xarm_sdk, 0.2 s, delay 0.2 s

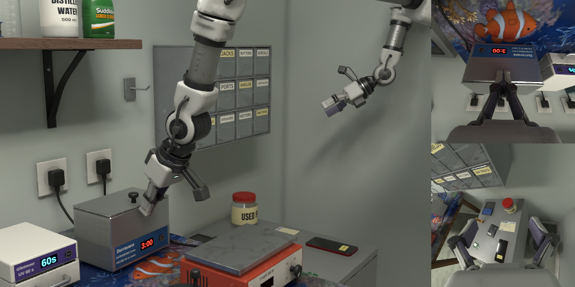R 587 -302 243, 72 43 -54, 27 -90 -35, 96. L 584 521 121, 52 2 -85, -3 100 0, 0. Camera -141 1217 447, 61 -77 -19, -79 -62 0
right.set_servo_cartesian([587.5, -302.3, 243.5, -147.2, -50.1, -9.4])
right.set_gripper_position(850)
left.set_servo_cartesian([584.3, 521.3, 121.4, -180.0, 31.5, -178.3])
left.set_gripper_position(0)

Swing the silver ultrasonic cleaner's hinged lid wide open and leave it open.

right.set_servo_cartesian([587.6, -301.6, 243.6, -147.1, -50.1, -9.4])
left.set_servo_cartesian([586.6, 521.9, 132.7, -179.7, 32.4, -178.1])
left.set_gripper_position(2)
